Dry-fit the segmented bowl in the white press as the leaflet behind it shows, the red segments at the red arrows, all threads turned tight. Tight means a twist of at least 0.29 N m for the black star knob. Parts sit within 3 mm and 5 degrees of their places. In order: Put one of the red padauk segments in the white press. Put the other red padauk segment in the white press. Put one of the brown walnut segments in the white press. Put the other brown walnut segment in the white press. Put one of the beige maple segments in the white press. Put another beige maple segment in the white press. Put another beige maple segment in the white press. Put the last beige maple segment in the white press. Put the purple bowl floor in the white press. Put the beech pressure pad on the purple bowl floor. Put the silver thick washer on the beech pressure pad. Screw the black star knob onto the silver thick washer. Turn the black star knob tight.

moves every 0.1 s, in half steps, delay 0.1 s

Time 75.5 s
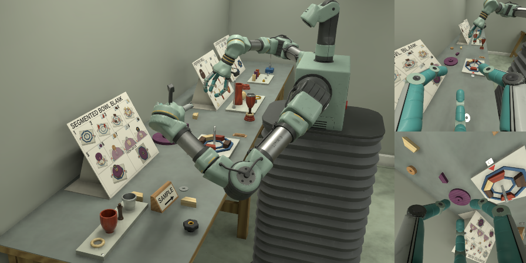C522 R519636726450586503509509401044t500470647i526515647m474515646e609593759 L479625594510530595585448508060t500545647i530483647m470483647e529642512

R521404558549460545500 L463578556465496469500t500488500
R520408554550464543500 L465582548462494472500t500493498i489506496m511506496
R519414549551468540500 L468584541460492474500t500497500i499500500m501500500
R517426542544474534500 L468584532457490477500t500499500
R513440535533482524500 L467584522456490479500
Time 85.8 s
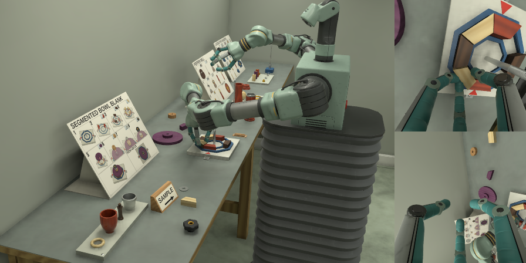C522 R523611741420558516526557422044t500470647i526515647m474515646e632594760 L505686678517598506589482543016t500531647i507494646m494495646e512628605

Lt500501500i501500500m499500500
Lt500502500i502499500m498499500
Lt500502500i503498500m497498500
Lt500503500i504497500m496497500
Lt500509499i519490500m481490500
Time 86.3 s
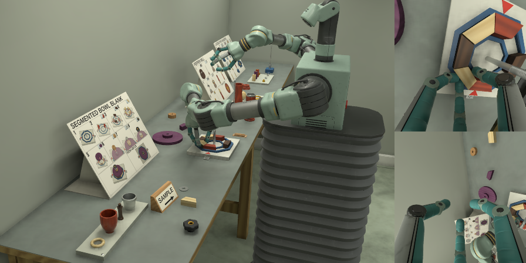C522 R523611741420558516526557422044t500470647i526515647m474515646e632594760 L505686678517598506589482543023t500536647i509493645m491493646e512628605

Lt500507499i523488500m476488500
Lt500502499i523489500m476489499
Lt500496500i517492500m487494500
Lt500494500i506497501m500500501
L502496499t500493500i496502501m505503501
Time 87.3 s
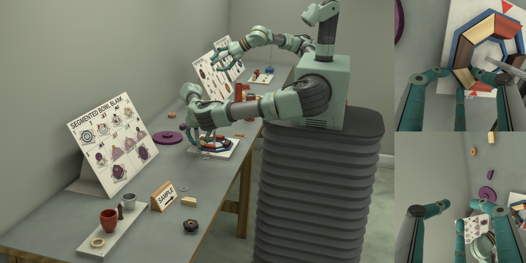C522 R523611741420558516526557422044t500470647i526515647m474515646e632594760 L505686678517598506589482543046t500531647i527484646m473485647e512628606

L492440471t500501500
L495442446500498500500
L494454411500492500500m499500500e466496415
L493464386502484501500
L493476367501478502500
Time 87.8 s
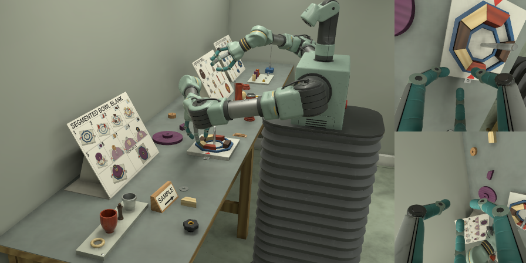C522 R523611741420557516526557422044t500470647i526515647m474515646e632594760 L503675663516598508586482547048t500532647i528484647m472484647e505625592

L492484360501474502500
L493490357501472502500
L491492358501470502500e499518358
L491492358501470504500e509516361
L491494358499470504500e516512363
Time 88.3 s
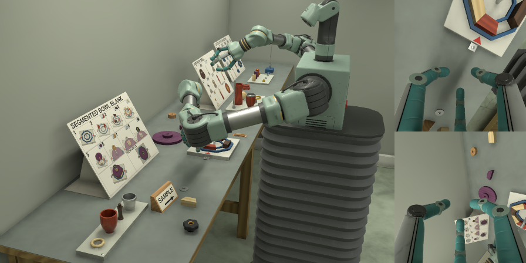C522 R523611741420557516526557422044t500470647i526515647m474515646e632594760 L501673637512599512576484563048t500532647i528484647m472484647e503628561

L493494357499470504500e525506364
L493494357499470504500e533502364
L493492359501470504500
L491492358501470504500
L491494358499470504500
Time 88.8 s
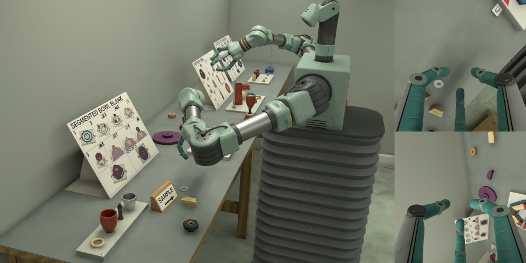C522 R523611741420557516526557422044t500470647i526515647m474515646e632594760 L498672607505599514561486578048t500532647i528484647m472484647e510628531

L493496359499470504500
L493498359498470506500
L492500360498470506500e578478389
L493506367498470506500
L494512377499474504500
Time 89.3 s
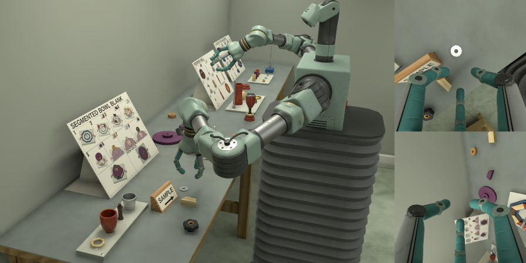C522 R523611741420557516526557422044t500470647i526515647m474515646e632594760 L496672577498599514543488590048t500532647i528484647m472484647e526624505

L495522403497480503500
L497528430498486501500
L498522462
hold
L502502494
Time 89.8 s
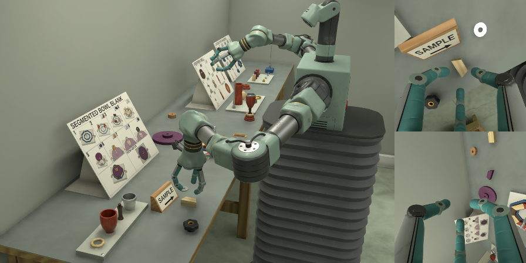C522 R523611741420558516526558422044t500470647i526515647m474515646e632594760 L495677563496599513533489594048t500532647i528484647m472484647e535620496

hold
L502498499
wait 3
L501498502
hold
hold
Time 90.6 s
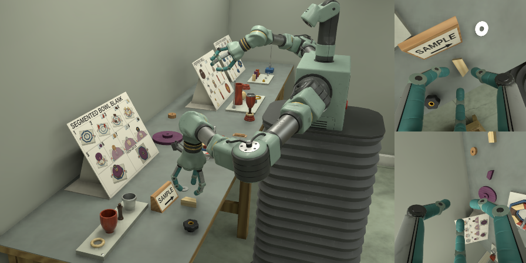C522 R523611741420558516526558422044t500470647i526515647m474515646e632594760 L495677563496599512534490594048t500532647i528484647m472484647e535620496

hold
L502510501
L504524501
L504538501
L504544501
L502546501502500501500
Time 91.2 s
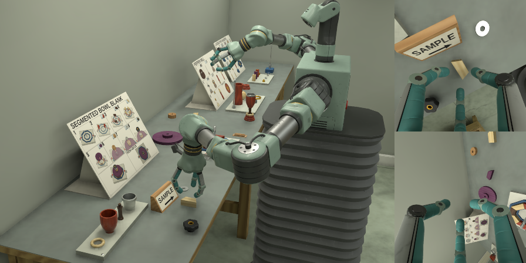C522 R523611741420558516526558422044t500470647i526515647m474515646e632594760 L495681564496599513534490594048t500532647i528484647m472484647e535623497

L502544501t500495500i496502500m504502500
L502538499m505503500
L502530499t500495500i496502500
L502516499499500502500t500495500i496502500m505503500
Lt500495500i496502500m505503500
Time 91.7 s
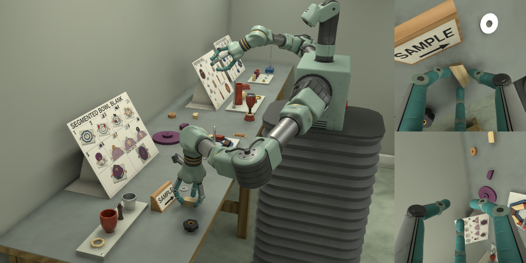C522 R523611741420558516526558422044t500470647i526515647m474515646e632594760 L495690564496599513534489594039t500527647i524486646m476487647e536626497

L502500501t500499500i496502500m502501500
Li496503500m499500500
Lt500500499i496503500
Li495504499
Li495504500
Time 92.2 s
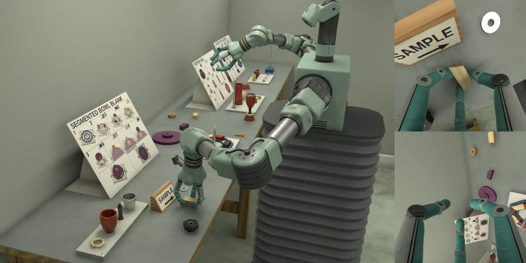C522 R523611741420558516526558422044t500470647i526515647m474515646e632594760 L495691564495599513534489594034t500527647i520488647m478487647e536626497

Lt500495498i497503498m505503498
Lt500491497i494504496m509506496
Lt500488496i491506495m512507495
Li492507496m508506497
Lt500491497i493507496m506506497
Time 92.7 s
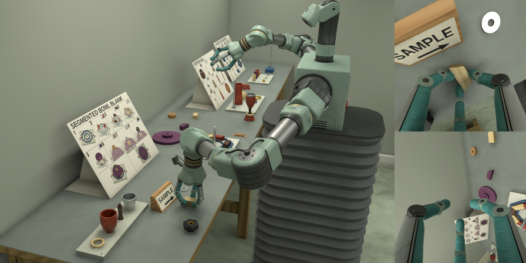C522 R523611741420558516526558422044t500470647i526515647m474515646e632594760 L495691564495599513534489594025t500525646i513489645m485488645e536626497

L502486499t500491497i496507497
L502466501i496507497
L506452514500498500500
L516448540
L525454572500492500500
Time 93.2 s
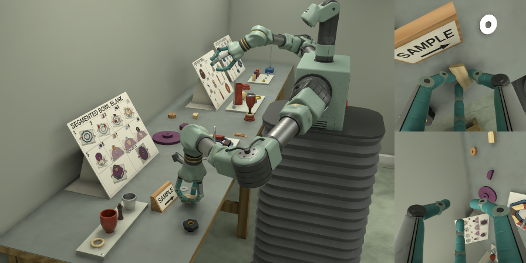C522 R523611740420558516526558422044t500470647i526515647m474515646e632594760 L496685566495599513533489594024t500525647i512489644m487489644e535624498

L534462597502486499500
L540470615502480499500
L544478623502476499500
L545482625502472499500e434550608
L545484625504470499500e436540615
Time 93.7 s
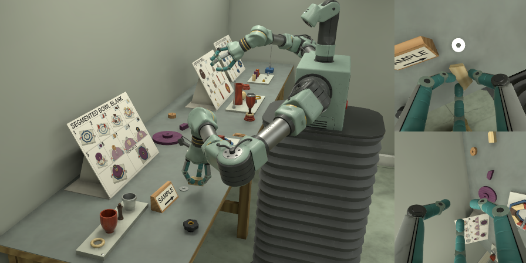C522 R523611741420558516526558422044t500470647i526515647m474515646e632594760 L503679586494599513522488597023t500525647i512489644m487489644e522632514

L545486627504470499500e432518620
L545486627504470501500e429494623
L545488625504472501500e432478628
L545488625504470499500e438470634
L545488625504470499500e447464641
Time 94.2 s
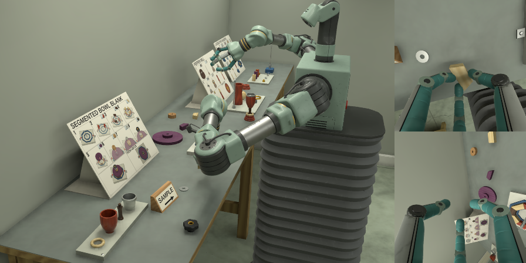C522 R523611741420558516526557422044t500470647i526515647m474515646e632594760 L512677614491599514500486599023t500525647i512489644m487489644e508632540

L545488625504470499500e456460646
L546488623504470501500e466454648
L544488623504470501500e478452650
L544490623504470499500e490454649
L543492625504470499500e502462644
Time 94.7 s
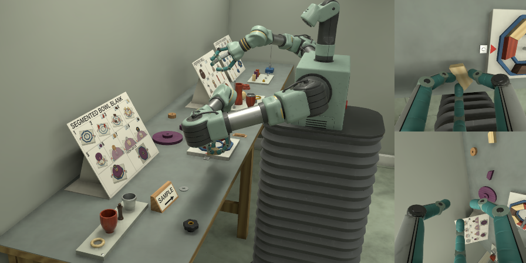C522 R523611741420558516526557422044t500470647i526515647m474515646e632594760 L521675641488598514478484596023t500525647i512489644m487489644e501622571

L544496621504472499500e513464641
L542500614504474501500e523474631
L536506598504478501500e527484610
L527516574502484501500e524490582
L518516547502490501500e518494553
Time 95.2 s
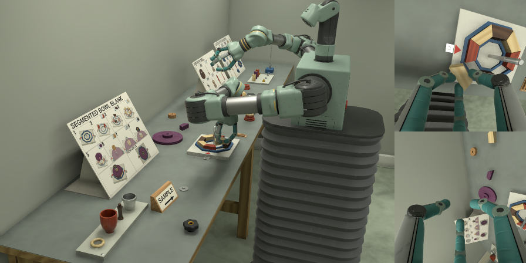C522 R523612741420558516526557422044t500470647i526515647m474515646e632594760 L529675665485598513460482590023t500525647i512489644m487489644e505617597

L508512521
hold
hold
hold
hold
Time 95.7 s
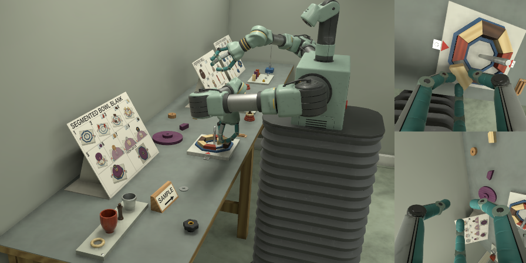C522 R523611741420558516526557422044t500470647i526515647m474515646e632594760 L531678670485598513458482589023t500525647i512489644m487489644e506616601

hold
hold
L501498496
L502498494
hold
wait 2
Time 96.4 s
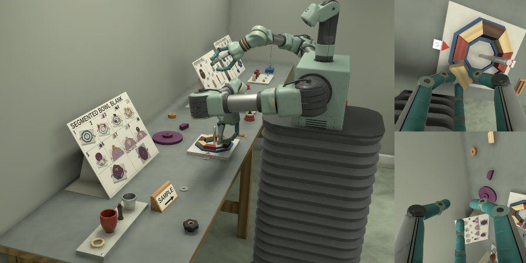C522 R523611741420558516526557422044t500470647i526515647m474515646e632594760 L531678669485598513458482589023t500525647i512489644m487489644e506616600

L501506498
L500514500499498502500
L500522500
L499522502
L499520502
L497514503
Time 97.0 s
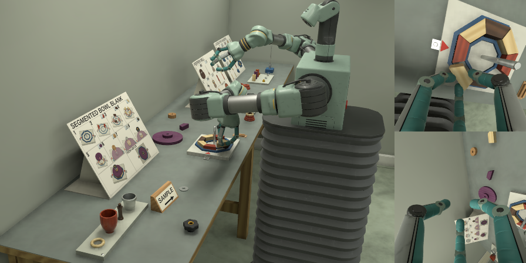C522 R523611741420558516526557422044t500470647i526515647m474515646e632594760 L530682670484598512457482588023t500525647i512489644m487489644e507619601

L498510506
L498506506
L499506502
L501506498e501500502
L501508496e499494502
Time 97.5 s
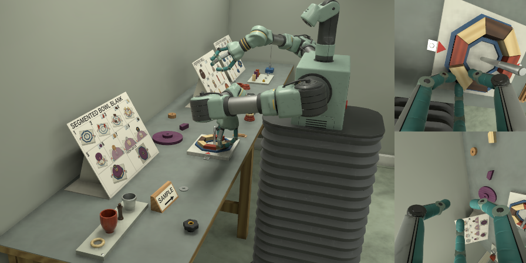C522 R523611741420558516526557422044t500470647i526515647m474515646e632594760 L530684671484598512457482588023t500525647i512489644m487489644e507620601

L501508496e499490504
L501508496
L501506496i496506497
L501502498t500494498i500504499m499503500
L501498498t500500499i508499501m492499501
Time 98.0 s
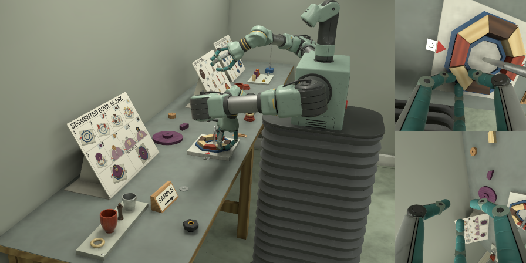C522 R523611741420558516526557422044t500470647i526515647m474515646e632594760 L530686671484598512457482588024t500526647i513489644m487489644e507619602

Lt500504499i514496502m488496502
Lt500504500i514496502m486496503
Lt500504500i512496501m487495503
Li504498501m488495503
Lt500501500m488495503
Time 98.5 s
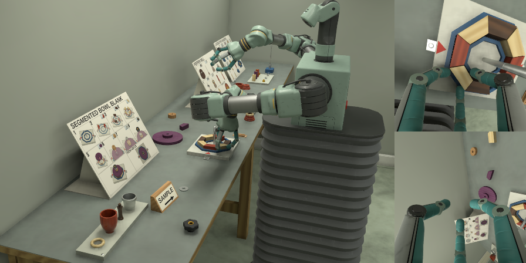C522 R523611741420558516526557422044t500470647i526515647m474515646e632594760 L530686671484598513457482588044t500531646i528484647m477487645e507619602

Li499500500m489495503
L506490495t500499500m489494503
L508472494m489494503
L503448484i499500500m490494503
L491430473m500500501
L475420451501496504500m506503499
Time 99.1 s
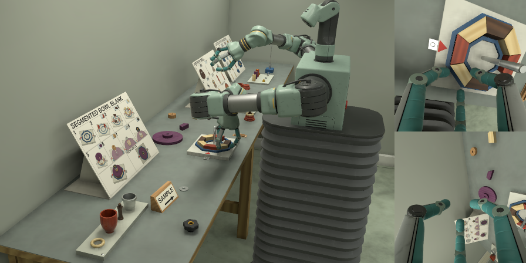C522 R523612741420558516526557422044t500470647i526515647m474515646e632594760 L530681670484598513457482588051t500530646i527484647m466481648e506614600

L459418432502492509500m507503498
L447420416502484513500m505502499
L441424408503480518500
L440428406503476520500
L438432405504476522500
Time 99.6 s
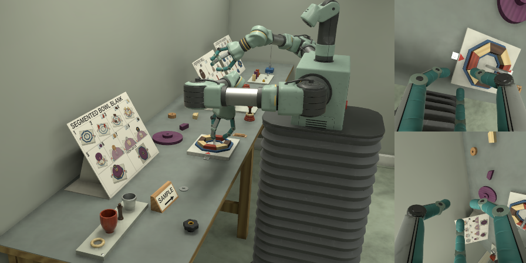C522 R523611741420557516526557422044t500470647i526515647m474515646e632594760 L520664655475596513451476584046t500530646i526484647m473484647e500600585

L438434403506476523500
L438434403506476523500m501500500
L439434401508476521500
L436436403508476521500
L437436401508476523500
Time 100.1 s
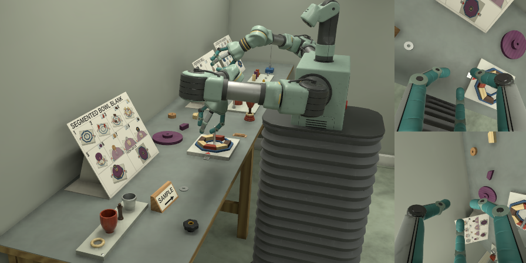C522 R523611741420557516526557422044t500470647i526515647m474515646e632594760 L506650635458590511442464573045t500530646i526484647m474484647e499588564

L436436403508478523500
L438436403510478524500
L438436403512478522500
L439436401512478522500
L437436401512478522500
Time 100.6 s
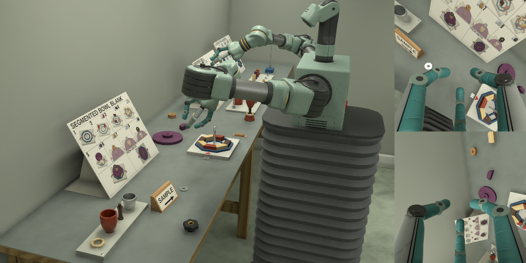C522 R523611741420557516526557422044t500470647i526515647m474515646e632594760 L491636613441580510438447558045t500530646i526484647m474484647e504581541

L436436403512480524500
L436436403514480525500
L436434403514480525500
L436436403516482523500
L440436406514482523500
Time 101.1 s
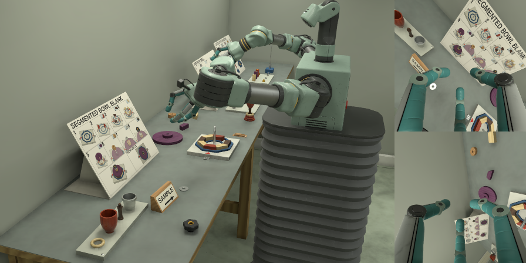C522 R523611741420557516526557422044t500470647i526515647m474515646e632594760 L478624594428569507441433545045t500530646i526484647m474484647e514581518

L442442411515484521500
L452448422512486518500
L460456436508490515500
L473468457505494510500
L486482475
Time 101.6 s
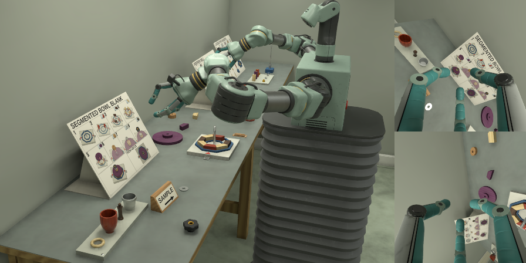C522 R523611741420558516526558422044t500470647i526515647m474515646e632594760 L466612578419558506446422532045t500530646i526484647m474484647e524585504

hold
hold
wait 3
L502498501
L504498501
hold
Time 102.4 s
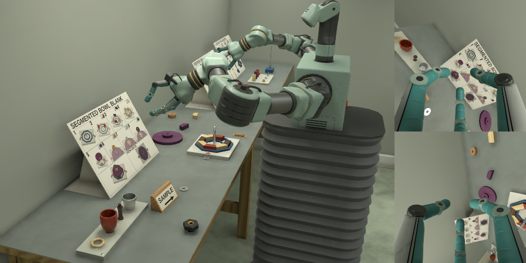C522 R523611741420558516526558422044t500470647i526515647m474515646e632594760 L465611576418557505447421531045t500530646i526484647m474484647e525585504

hold
hold
hold
B498495506
B495486518
L504496501 B492474532
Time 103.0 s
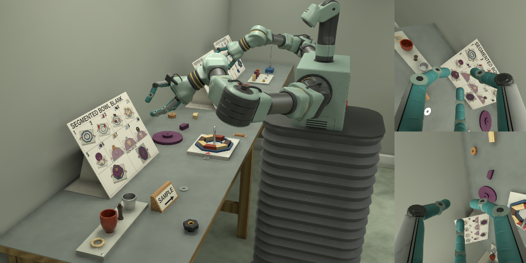C522 R521611740420558515527558423044t500470647i526515647m474515646e631594762 L466612574418557504446421530045t500530646i526484647m474484647e529585504

B490464544
B488454555
B486447565
B484441572
B484437577
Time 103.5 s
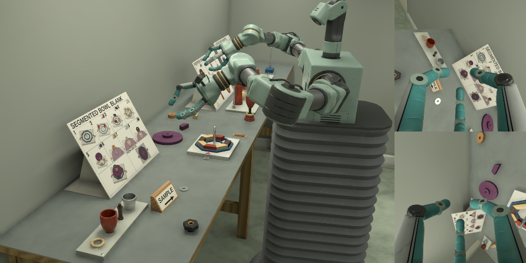C522 R511611740418557498542557430044t500470647i526515647m474515646e614594783 L491611566419557487441421519045t500530646i526484647m474484647e565585509

B483434580
B483434581
B484436579
B485439574
B486445568
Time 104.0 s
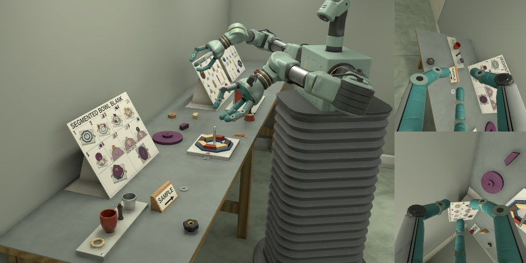C522 R496611735423557474561557446044t500470647i526515647m474515646e584594804 L529611563426557463439421500045t500530646i526484647m474484647e613585528

B487452559
B489461549
B491470536
B494481523
B497492510
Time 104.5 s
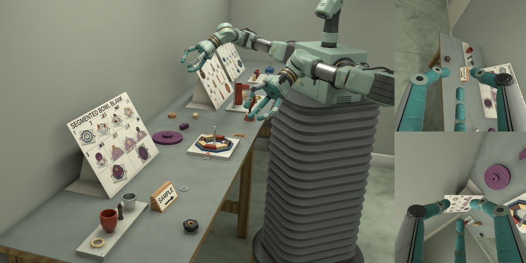C522 R490612731427558463568557454044t500470647i526515647m474515646e564594813 L546611566432557454439421492045t500530646i526484647m474484647e638585545

hold
hold
hold
hold
hold
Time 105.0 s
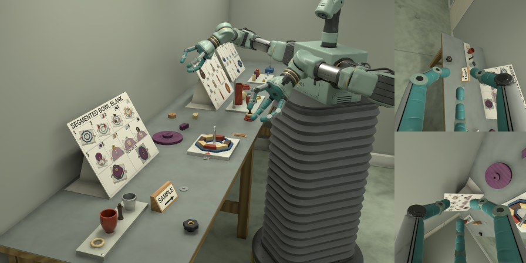C522 R490611730427558463568558455044t500470647i526515647m474515646e564594813 L547611564432557454439421492045t500530646i526484647m474484647e638585545

hold
hold
hold
hold
hold
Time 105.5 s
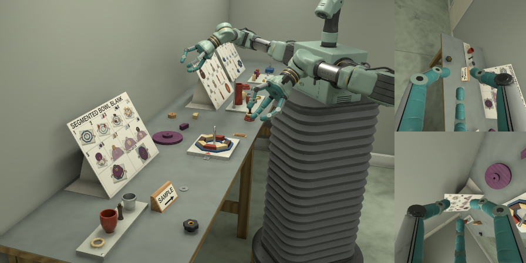C522 R490611730427558463568558455044t500470647i526515647m474515646e564594813 L547611565432557454439421492045t500530646i526484647m474484647e638585545

hold
R499512518503500497500t500498500i502502500m498501500 L502496501503502503500
R492530535506500493500 L502496499509506505500
R485552560513498485500i502501500 L503498497520512510500
R482568576516498480500 L506498495532516513500
R482580591522496473500 L506498493537520515500
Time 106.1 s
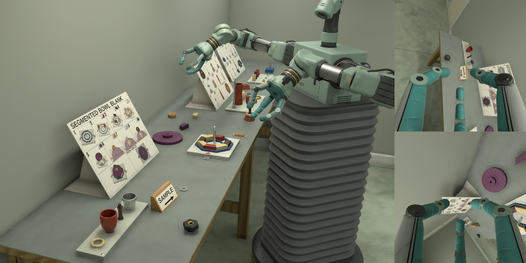C522 R489617737430563465571556458048t500468647i528516647m472516646e568596815 L546611565429558460441420489045t500530646i526484647m474484647e644588544

R485588596525496470500 L504496493539522515500
R491592597526496468500 L504496495532518513500
R495592596526496468500 L503496497522512510500
R506594595525496465500 L502498499513506506500
R514594596525494465500
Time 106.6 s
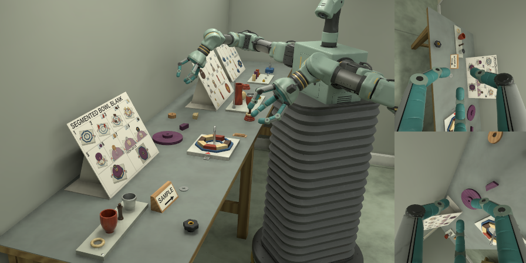C522 R486637757447582476584545469049t500468647i528516647m472516646e570598817 L547611564420558483446419477045t500530646i526484647m474484647e655594544

R528594591525494465500
R539592588525494465500
R551592581525494465500
R557592577524494467500
R555592568521494469500
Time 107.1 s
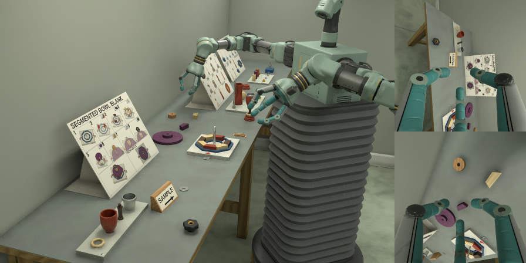C522 R494658776471595490594526479049t500468647i528516647m472516646e572600818 L547611565420557485447419476045t500530646i526484647m474484647e656594544

R549590560521494471500
R537578546515496475500
R525564530511498482500
R515540515
hold
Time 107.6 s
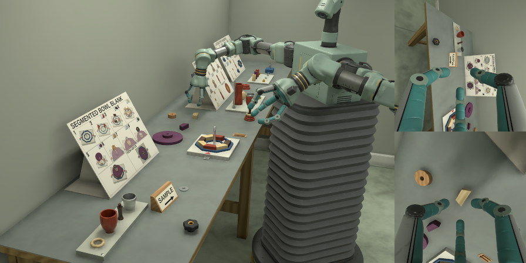C522 R503676787490599501598510485049t500468647i528516647m472516646e571603817 L547611565420557485447419476045t500530646i526484647m474484647e656594544

hold
hold
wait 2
R501496498
hold
R501496498
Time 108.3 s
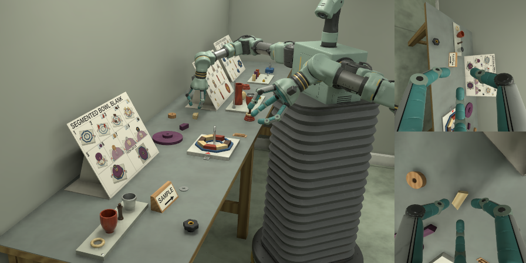C522 R503677787490599502598510485049t500468647i528516647m472516646e571603817 L547611565420557485447419476045t500530646i526484647m474484647e656594544

hold
hold
R501510498
R501524498
R502538499500498500500
R502544499e487504494
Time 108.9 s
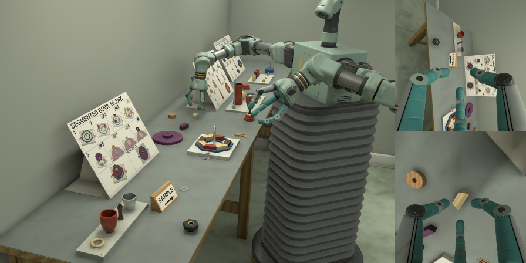C522 R502680787490599501598510485049t500468647i528516647m472516646e570603817 L547611564420557485447419476045t500530646i526484647m474484647e656594544

R502546499e486502492
R501544498t500504500i496498500m503498500
R502536499t500505500i495497500
R502528499t500505500m504498500
R504516501t500505500i495497500m504498500
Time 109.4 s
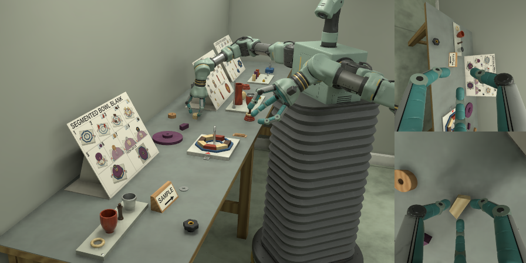C522 R502690787490599501598510486040t500472647i524514647m475514646e567604815 L547611564420557485447419476045t500530646i526484647m474484647e656594544

R502506501t500505500i495497500
R502500501t500501500i495497500m503498500
Rt500499500i500500499m503498501
Ri501500499m504497500
Rm504497500
